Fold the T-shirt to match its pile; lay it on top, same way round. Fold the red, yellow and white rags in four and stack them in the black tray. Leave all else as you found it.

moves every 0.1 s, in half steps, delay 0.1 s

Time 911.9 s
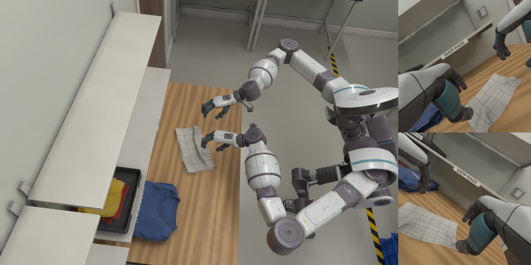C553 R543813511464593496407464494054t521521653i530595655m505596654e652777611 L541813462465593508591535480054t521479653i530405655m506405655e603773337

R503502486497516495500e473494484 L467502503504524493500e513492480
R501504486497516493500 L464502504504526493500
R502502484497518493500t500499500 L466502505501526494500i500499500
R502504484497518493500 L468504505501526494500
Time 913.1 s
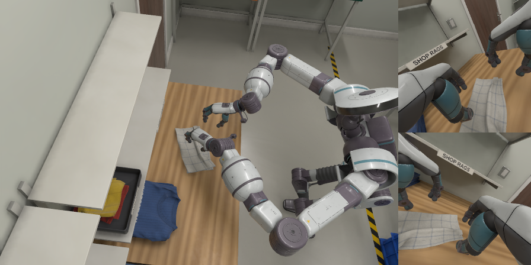C553 R544816501475597499409477535056t521520653i530596655m505596654e632778596 L522816466490597522571523433056t521480653i530404655m506404655e603767338

R494512480495522497500 L478514514499526494500
R492516480495522497500e464506461 L478516514497526493500
R490518481495524495500e462506459 L478516516497526493500
R488518479495524495500e463512457 L478516516497526495500
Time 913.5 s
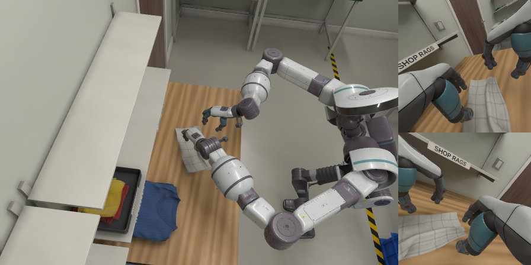C553 R542819497477597499416481550056t521520653i530596655m505597654e625780588 L518819469499598522557519420056t521480653i530404655m506404655e598772345

R488520479495524497500e466514460 L482520518495526495500
R488520479494524499500e468512460 L482520518495526495500
R488520481497524497500 L484522517497526495500
R487522483497524497500 L484522517497524497500
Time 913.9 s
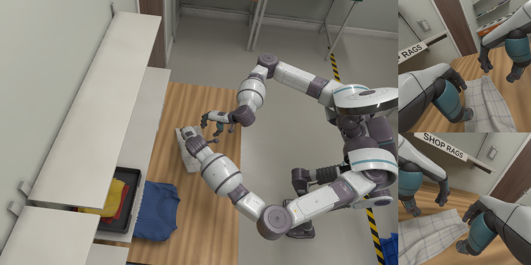C553 R540823493480598499425485564056t521520653i530596655m505597654e620782582 L514823472506598519543515411056t521480653i530404655m506404655e594776353

R488524481494522499500 L484522515495522497500
R487524483494522499500e477514464 L486522515495522495500
R489524485496520499500e477494466 L489522514497522497500
R489524485496520499500e478480470 L489524512497520497500
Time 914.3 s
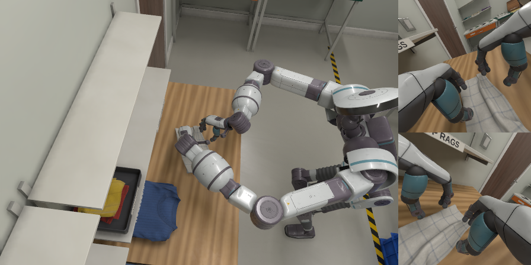C553 R538828489481598498438490578056t521520653i530596655m505597654e613785572 L511828476513598514525511404056t521480653i530404655m506404655e589781367

R491526486496520499500e480478471 L490526508497520497500
R489528487496518499500e481478473 L490530508496520499500
R489528487496516499500e482482471 L490530508494518499500
R492528490498516500500e485488476 L492528508494514499500
